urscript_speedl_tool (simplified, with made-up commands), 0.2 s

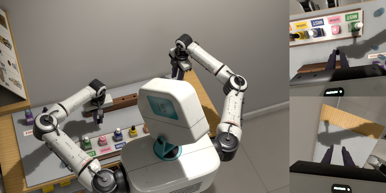R 262 1569 1285, 0 100 0, 49 0 -87, 36. L -112 1632 1060, -1 100 1, -94 0 -35, 15. Base. Camera 1728, 5 80 60, 100 -7 0

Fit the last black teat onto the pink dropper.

right: speedl(in_tool([0.000, 0.000, 0.000, 0.00, 0.00, 0.00]), a=5)
right: rq_move(184)
left: speedl(in_tool([0.210, 0.011, -0.097, 0.00, 0.00, 0.00]), a=5)
left: rq_move(240)
set_base([0.000, 0.000, 0.00])
